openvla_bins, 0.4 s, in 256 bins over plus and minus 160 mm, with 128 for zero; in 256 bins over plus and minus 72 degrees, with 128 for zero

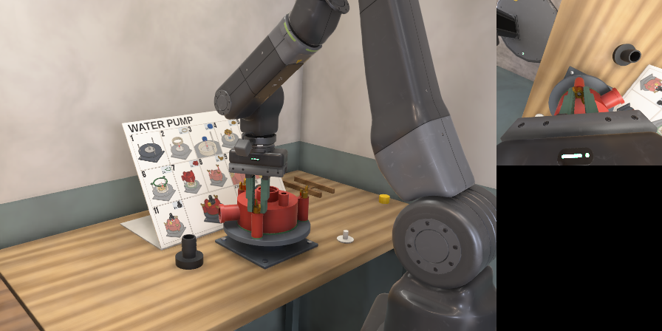R 19 83 991, -1 96 27, -96 -9 26, 16. Base. Camera 484, 1 -96 -28

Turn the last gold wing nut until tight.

128 128 128 128 196 147 0 128 128 128
